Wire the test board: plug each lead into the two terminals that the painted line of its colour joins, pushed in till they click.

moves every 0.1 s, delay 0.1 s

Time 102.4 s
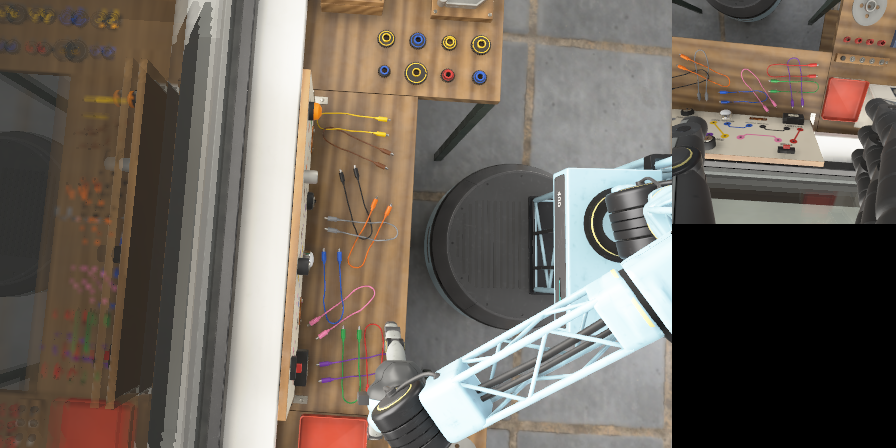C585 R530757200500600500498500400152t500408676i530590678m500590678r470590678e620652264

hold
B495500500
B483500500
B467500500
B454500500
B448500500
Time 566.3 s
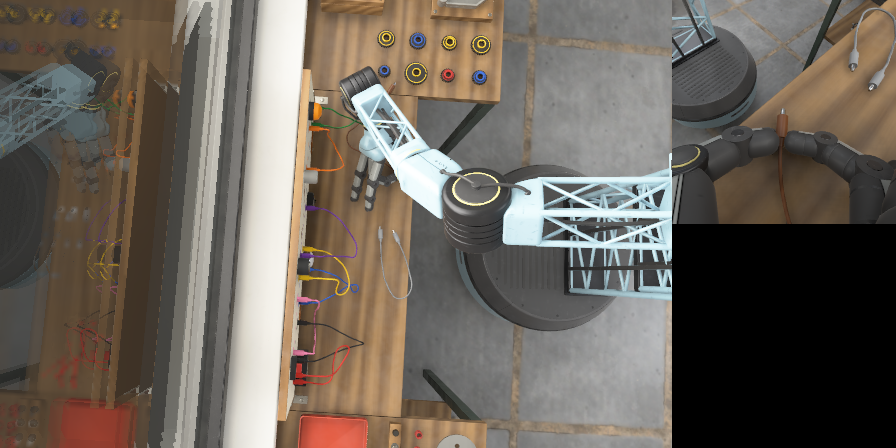C585 R545864311538570439422489439004t500483658i530614665m500511659r470619662e566745275

R500491497t500513492i500492505m500482489r500492506
R500497499t500509494i500492505m500487493r500492505
Ri500492505r500492505
Ri500491504r500492505
Ri500492504r500492505
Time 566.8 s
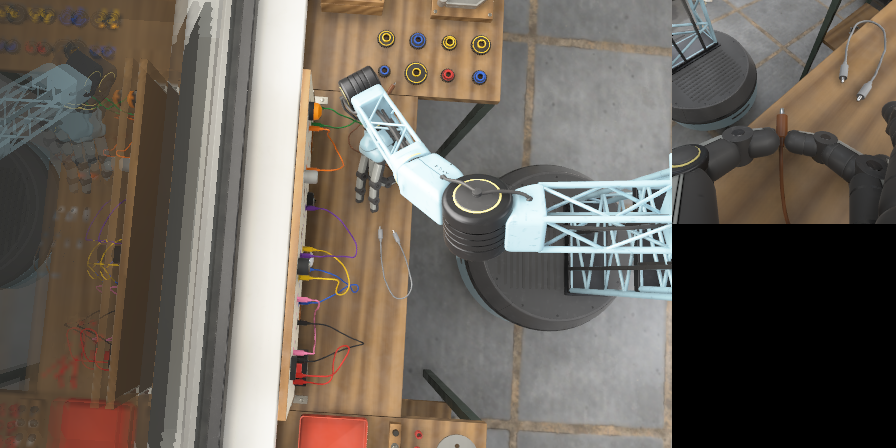C585 R545860310538569439422489439004t500483658i530602673m500511660r470607670e565741272

R499501499499503501500
R497503497499507501500
R495505495498510501500
R494506493498511502500t500510494m500486492r500500499
R494507493498510502500t500509494
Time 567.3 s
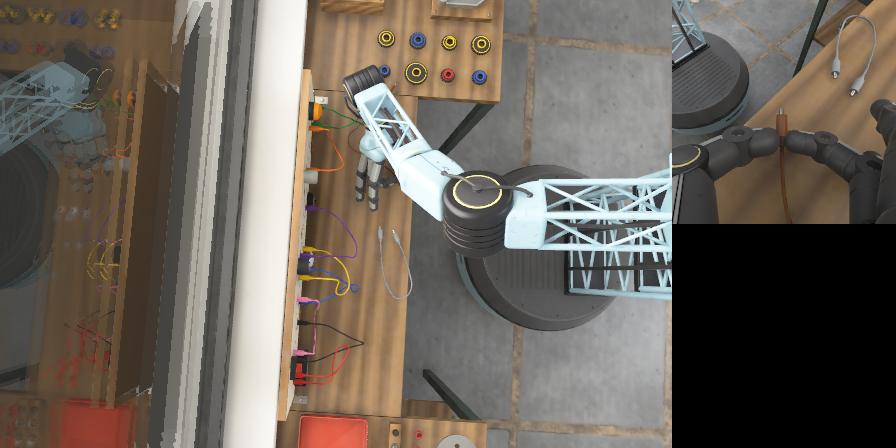C585 R543861308532569435417487446004t500483658i530594676m500511660r470600675e565741274

R495507494498509502500r500499500
R497509496498507502500r500496502
R498511499t500508495m500488493r500496502
R500509500t500504498m500494497r500499500
Rt500499500m500499500r500501500
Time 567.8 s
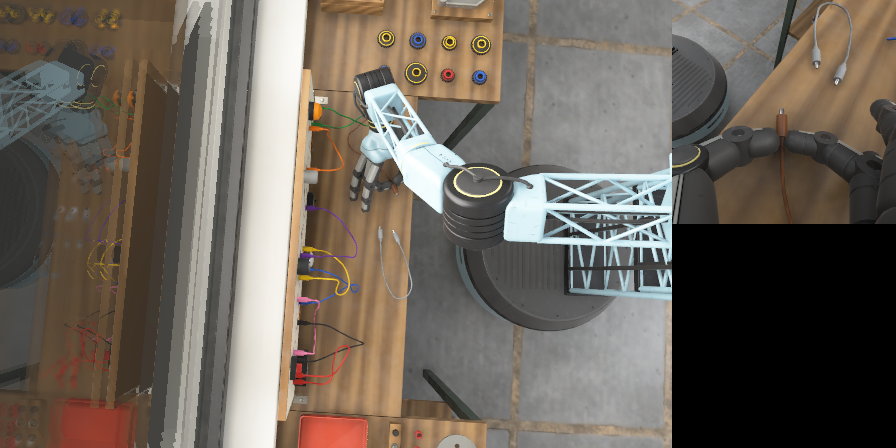C585 R541865306521567429411482458004t500483658i530594677m500511660r470598675e565741278

Rm500501500
Rt500499500
Rt500498500m500502500
Rt500497500m500503500r500499500
Rt500494500i500506497m500507500r500502499
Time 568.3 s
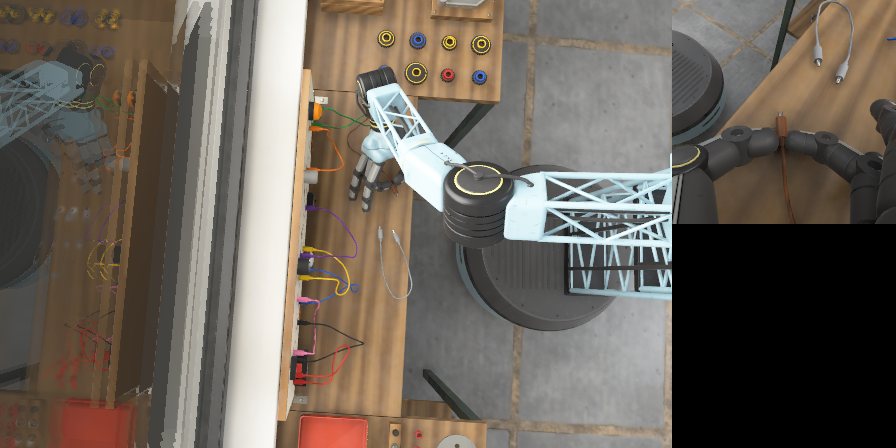C585 R541866306519567429412480458006t500482658i530594677m500512660r470601674e565742278

Rt500496500i500517491m500507500r500511493
Rt500498500i500523486r500514491
Ri500519488r500515490
Ri500515489r500515488
Ri500509493r500513489
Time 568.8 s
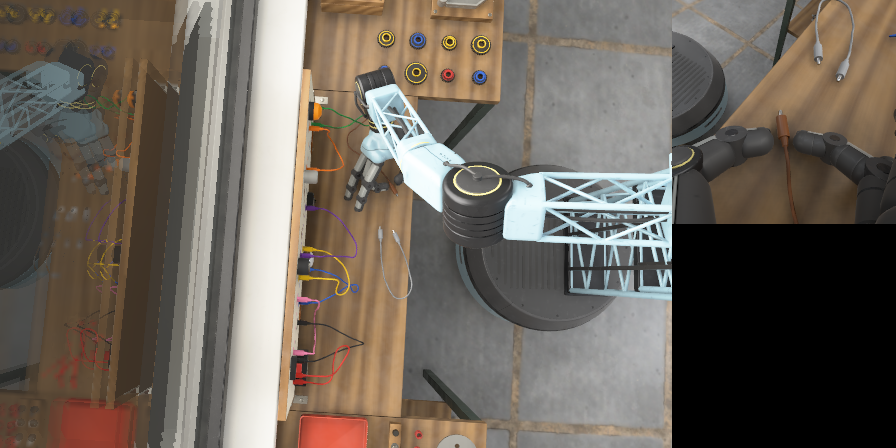C585 R541866306520567429411482458018t500478658i530615665m500519660r470615665e565742278

Ri500506495r500505495
Rr500504496
Rr500501499
Ri500501499
Rr500504496
R500501499501499499500r500503497
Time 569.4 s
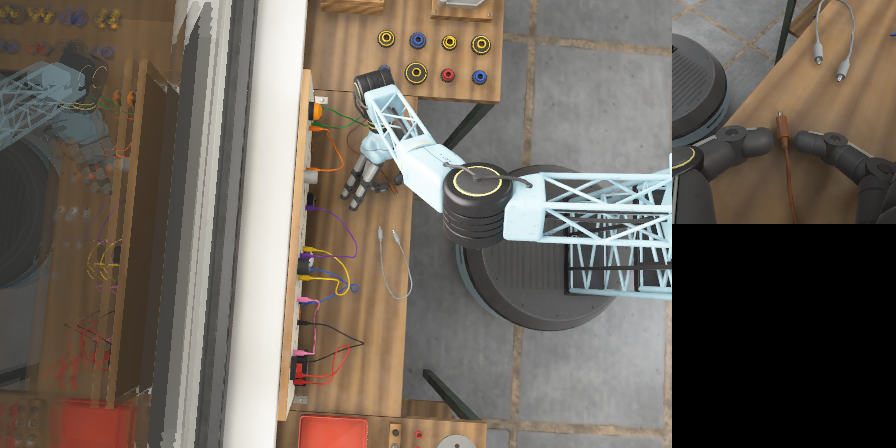C585 R541866306521567429411483458018t500478658i530624657m500519660r470622659e565742278

R500501498501498498500
R500502498501497498500r500503497
R500503498501497498500
R500503498501497498500r500502498
R500503498501497498500r500502498
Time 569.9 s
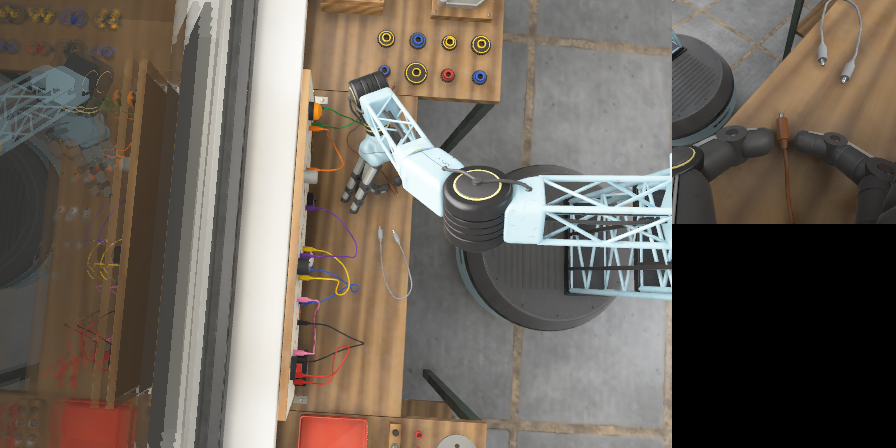C585 R541867305526568431412487454018t500479657i530625657m500519660r470623659e565744276

R500503498t500502501m500497500
Rt500504501m500495500
Rm500495500
Rt500504501m500495500
Rt500503501m500495500
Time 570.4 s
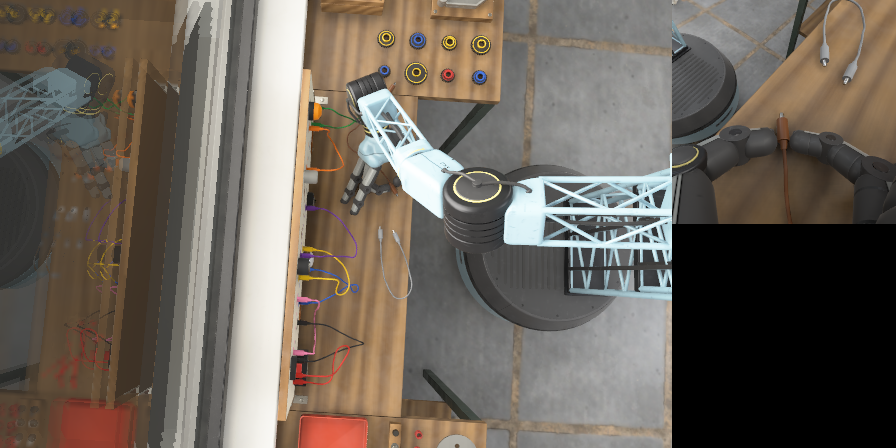C585 R541867305527568432413487452010t500482658i530625657m500515660r470624658e565744276

Rt500503500m500498499
Rt500503498i500498502m500492495r500499500
Rt500510494i500493506m500482488r500497503
Rt500516489m500473480r500493506
Ri500492506m500474481r500490508
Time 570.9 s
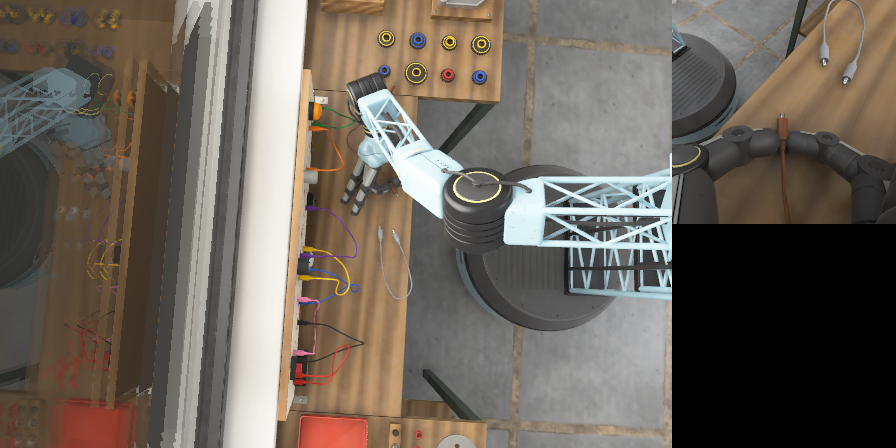C585 R541867305527568432413487453005t500484657i530621660m500512659r470623659e565744276

R501500498t500518489i500492506m500472481r500489509
R501493497i500492506r500488509
R501486496i500492505r500489508
R500482495i500492505r500492506
R500484495t500516490i500492505m500475483r500492505
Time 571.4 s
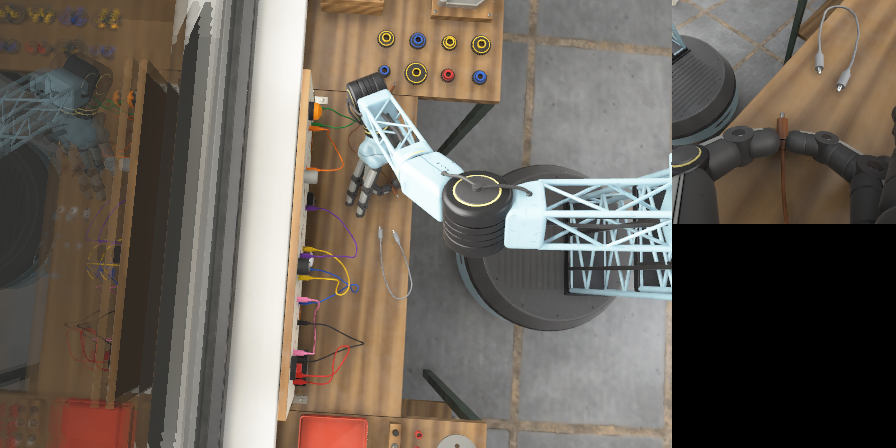C585 R541863303527568432413487452004t500484658i530609669m500512660r470610668e565741274

R500491497t500513492i500492505m500479487r500492505
R500497500t500509494i500492505m500484491r500494504
Rt500508495i500493504m500487492r500496502
R500500500i500496502r500499501
Ri500499500r500502499
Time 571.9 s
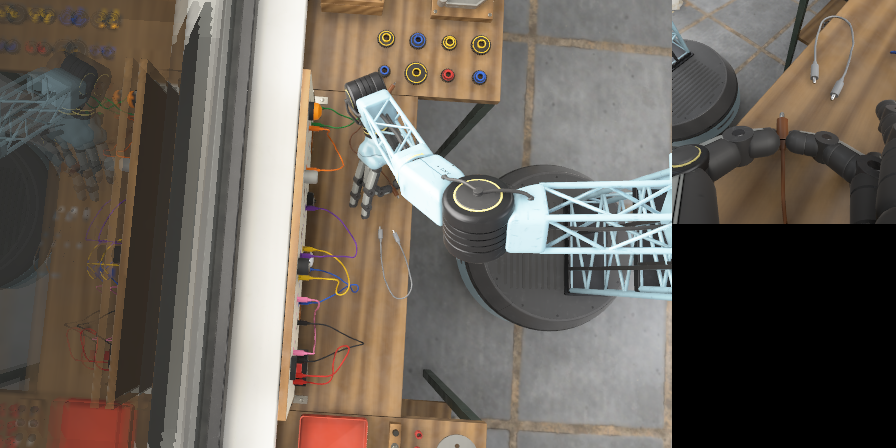C585 R541860303528568433413488452005t500484658i530598675m500512660r470602674e564738272

R501496495499504499500r500501499
R501491490499509499500i500499500r500504497
R501487486499514499500
R501485484499516499500i500498501r500499500e497480489
R501484483498517499500e498479487
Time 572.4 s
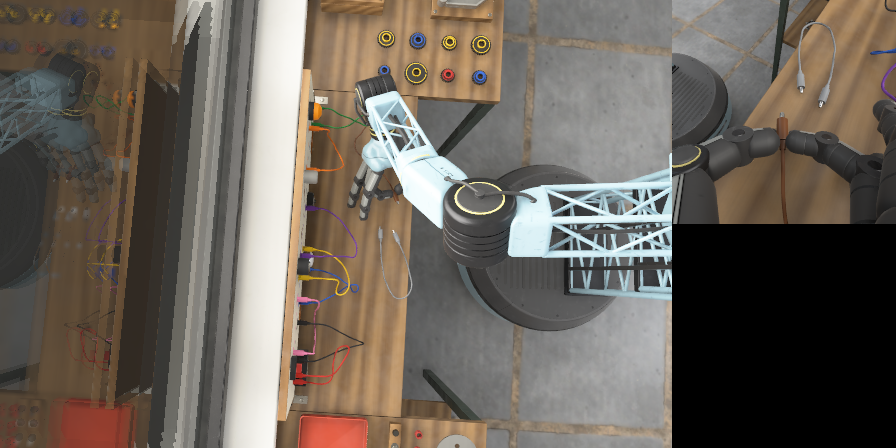C585 R541856298519567428407489466005t500484658i530596676m500512660r470606671e563733270

R501484483498517499500i500498500m500487493r500495503
R502484483498517499500r500495503
R502484482498517499500
R501484482497517499500
R501485482497517499500
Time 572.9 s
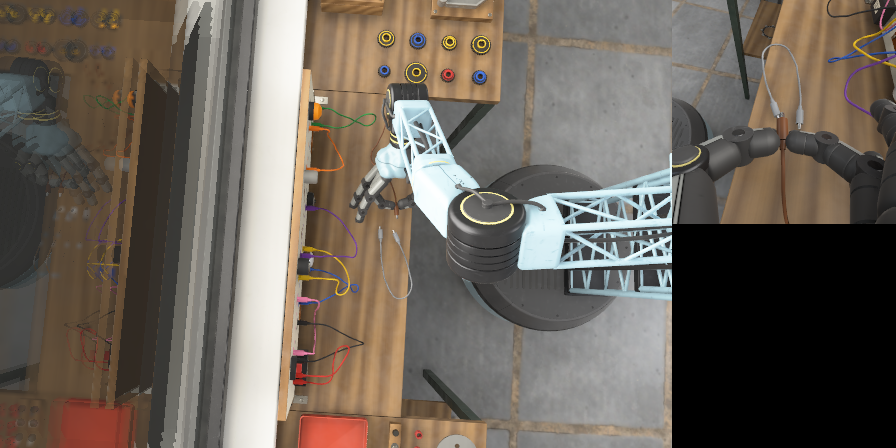C585 R541847289496564424401490497005t500484658i530594676m500512660r470600675e562721263

R501485482498517499500
R501485480498517499500
R500487478498516500500e502477488
R499489476497515500500e503480484
R498491474497515499500
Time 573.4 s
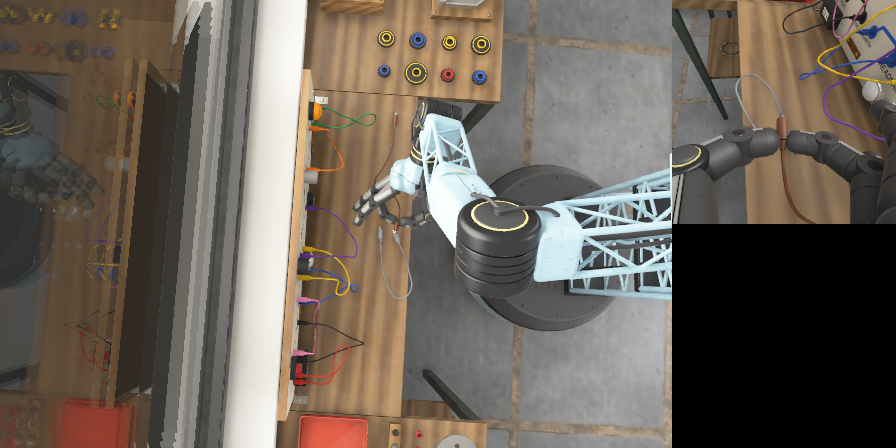C585 R541840279475562425404491525005t500484658i530594676m500512660r470599675e563708258

R498491472497515499500
R498492471498515499500t500510494m500484491r500500499
R498493471498516499500t500508495m500487493
R497493470498516500500t500509494m500486492r500499500e506483480
R498493470497515500500m500485491r500496502
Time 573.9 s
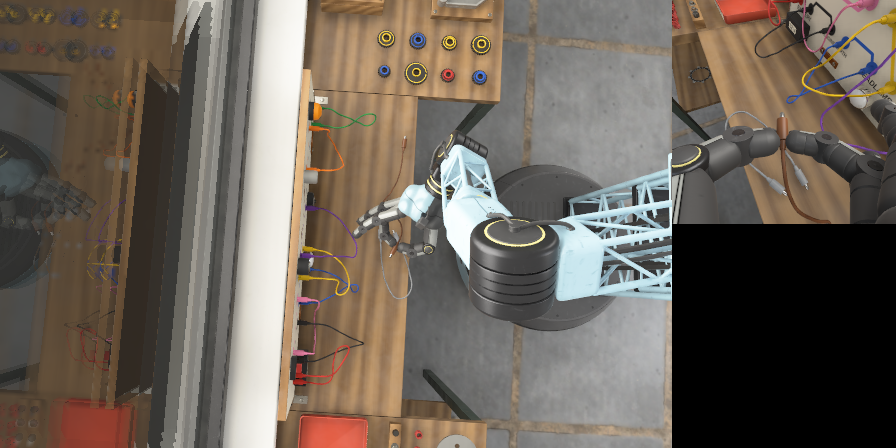C585 R540835263453559434416495555005t500484658i530594676m500512660r470598675e565697251

R498493470497515500500t500508495m500487493
R497493471498516500500
R497492471498516500500t500509494m500486492r500499500e509484478
R498492469498515500500t500511493m500483490
R498494473498513500500t500513491m500480487
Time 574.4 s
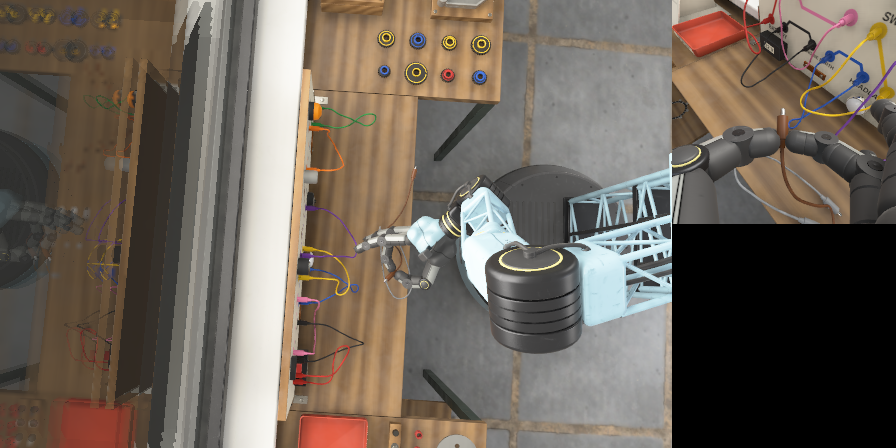C585 R538832248436556447435498576004t500484658i530594676m500511660r470594677e569688241

R498495478498511500500
R499496488499507501500t500510494i500497502m500485491r500497501
R500498495t500508495i500498501m500487493r500498501
R501500499500501500500i500499501r500499500
Ri500501500r500501500
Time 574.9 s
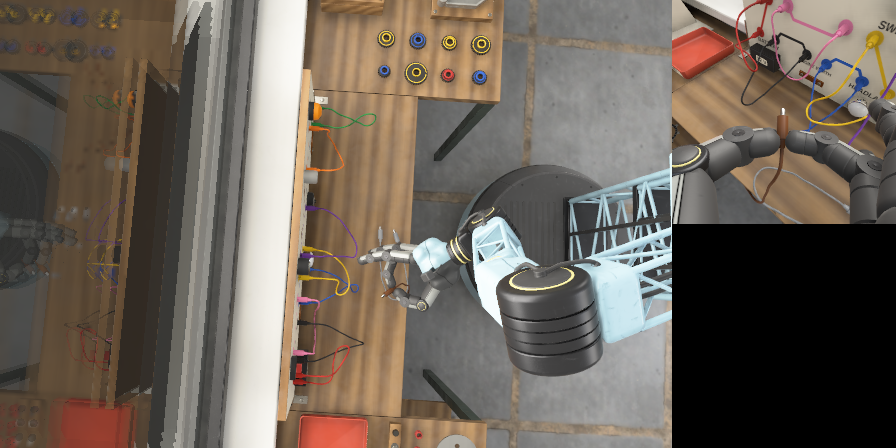C585 R537830240429555455446499584004t500484658i530592677m500511660r470593677e572683235

hold
hold
hold
hold
hold
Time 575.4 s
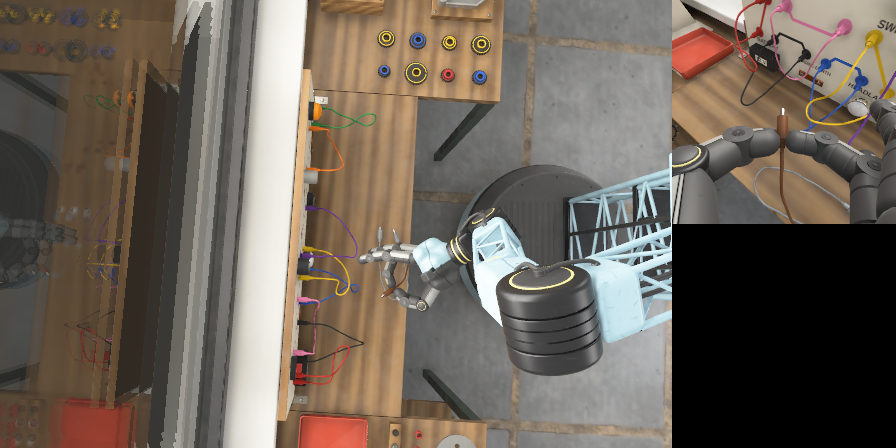C585 R537830240429555456447500585004t500484658i530594677m500511660r470594677e572683235

hold
hold
hold
hold
hold
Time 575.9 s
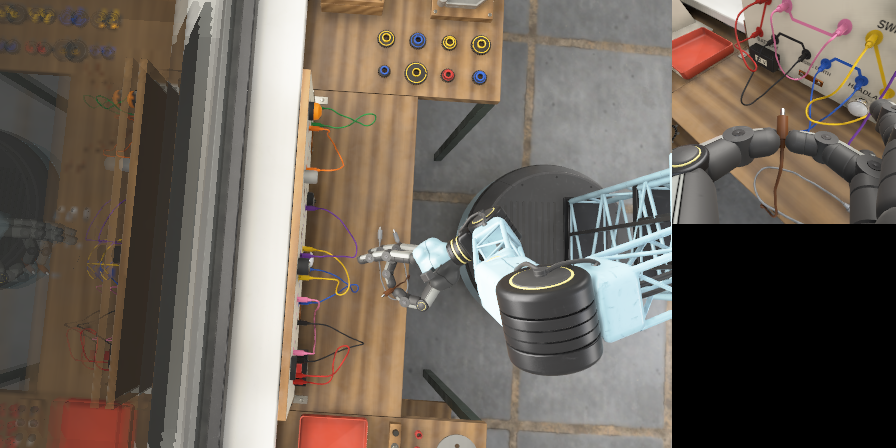C585 R537830240429555456447500585004t500484658i530594677m500511660r470594677e572683235

hold
hold
hold
hold
hold
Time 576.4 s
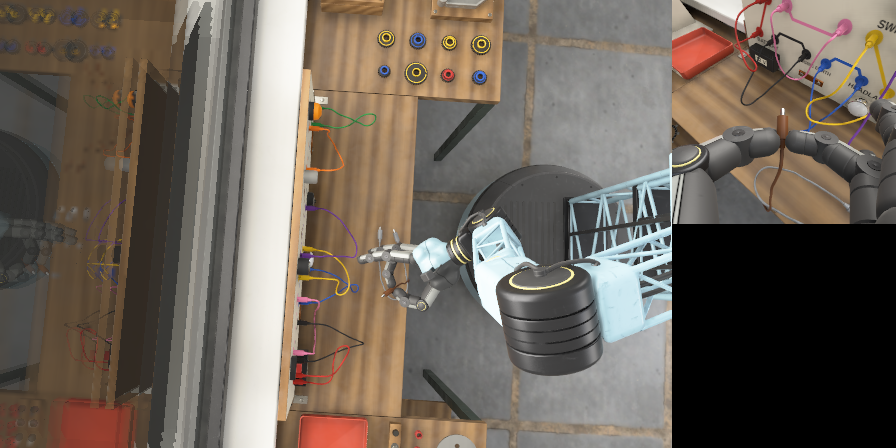C585 R537830240429555456447500585004t500484658i530594677m500511660r470594677e572683235

hold
hold
hold
hold
hold
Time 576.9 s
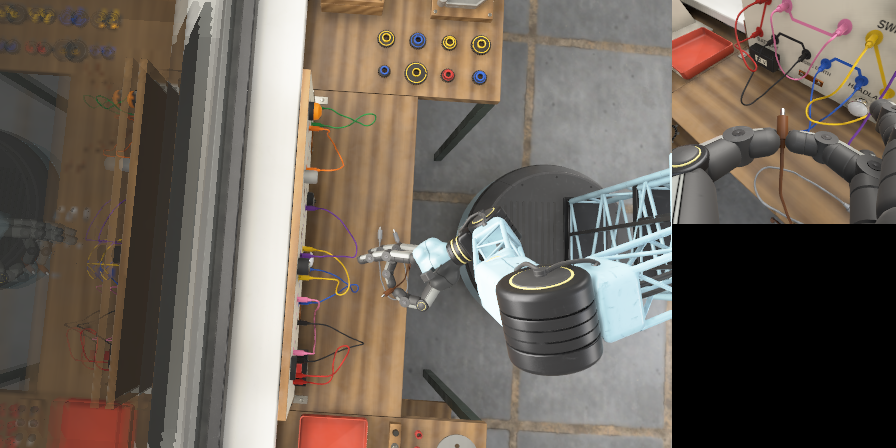C585 R537830240429555456447500585004t500484658i530594677m500511660r470594677e572683235

hold
hold
hold
hold
hold
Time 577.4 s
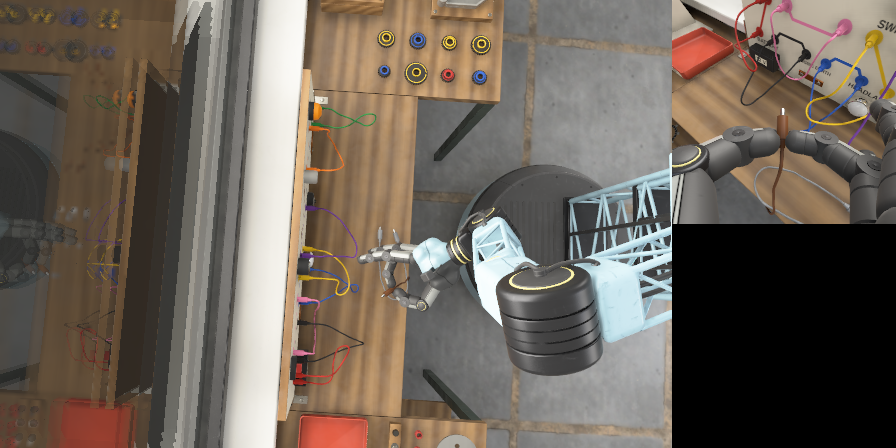C585 R537830240429555456447500585004t500484658i530594677m500511660r470594677e572683235

hold
hold
hold
hold
hold
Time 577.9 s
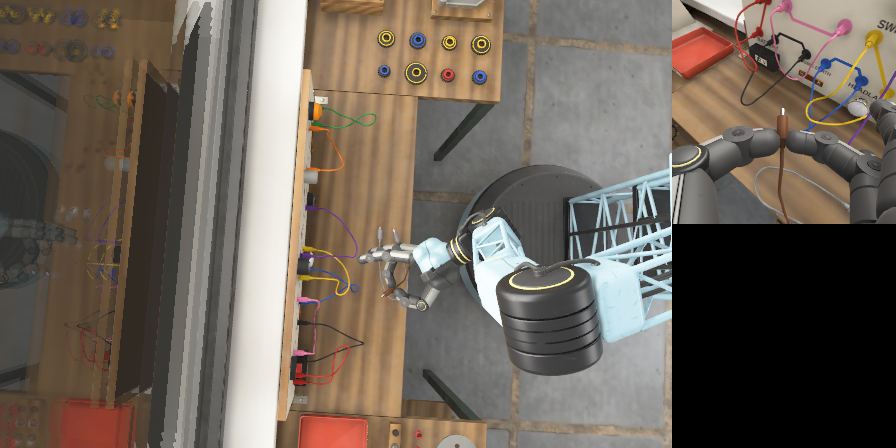C585 R537830240429555456447500585004t500484658i530594677m500511660r470594677e572683235

hold
hold
hold
hold
hold
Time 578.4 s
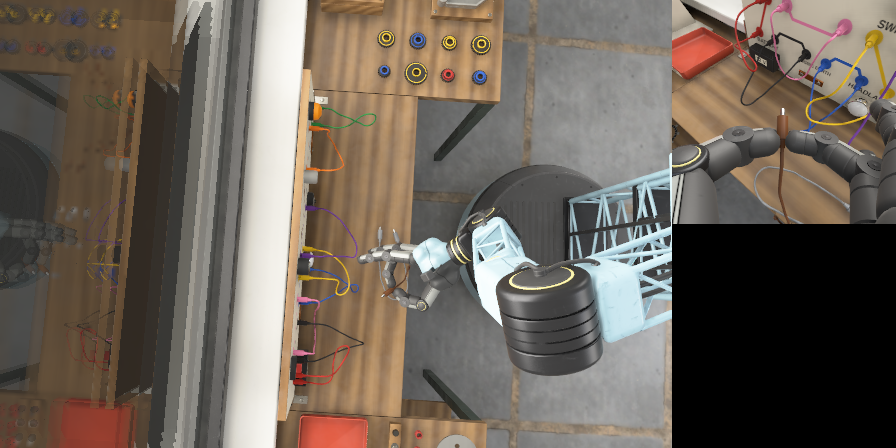C585 R537830240429555456447500585004t500484658i530594677m500511660r470594677e572683235

hold
hold
hold
hold
hold
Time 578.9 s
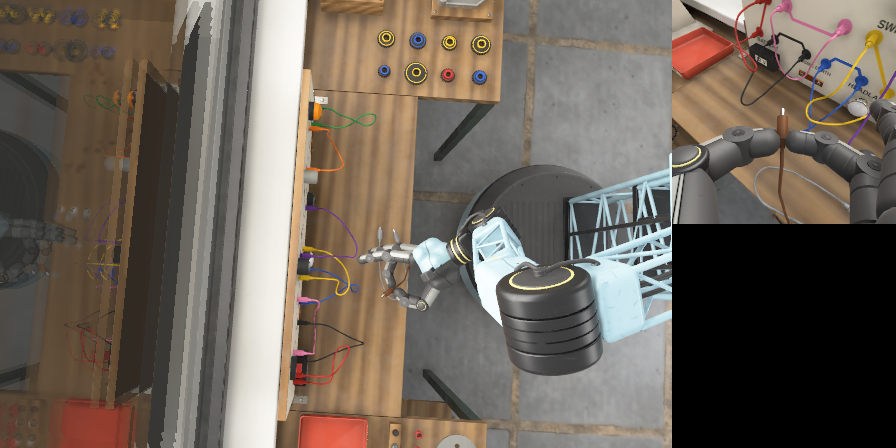C585 R537830240429555456447500585004t500484658i530594677m500511660r470594677e572683235

hold
hold
hold
hold
hold
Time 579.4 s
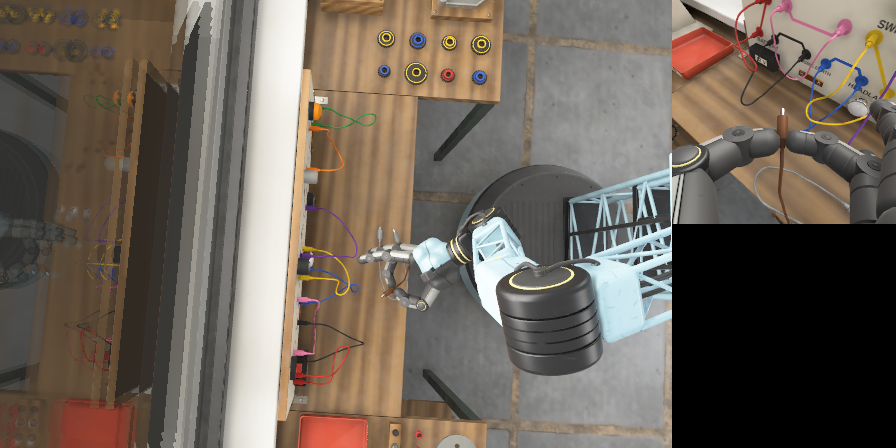C585 R537830240429555456447500585004t500484658i530594677m500511660r470594677e572683235

R503495505499500502500
R507490509498500504500
R509486513497500505500t500509494i500501499m500486492r500501499e496504509
R510485514496500505500t500508495m500487493e496505509
R508483514496500504500t500510494m500484491e496500513
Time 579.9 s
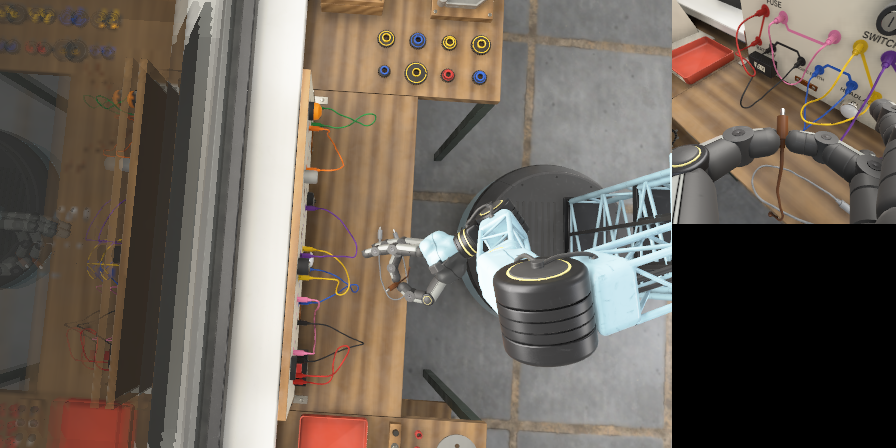C585 R540825244426550454447499585004t500484658i530594677m500511660r470594676e571684237

R506481515497500504500t500512492m500481488e497496515
R507475519497500505500i500499500m500482489r500499501e497493518
R510471524496500506500t500509494i500498501m500486492r500498501e496493522
R511467526495500507500i500499501r500499501e496493523
R510465527495500507500t500511493i500501500m500483490e497491524
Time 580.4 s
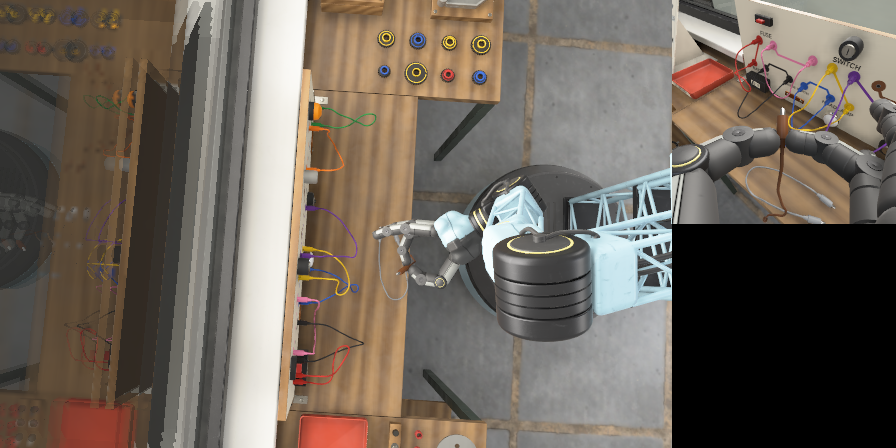C585 R544812254422540452447500585004t500484658i530593676m500511660r470594677e570681245

R508463527496499506500t500513491m500480487r500501500e500487523
R506463528497500505500t500515490m500477485e502483522
R503463527497500505500t500516489m500475483e503479521
R501463528497501504500t500518487m500472480
R497466529498503503500e509469536
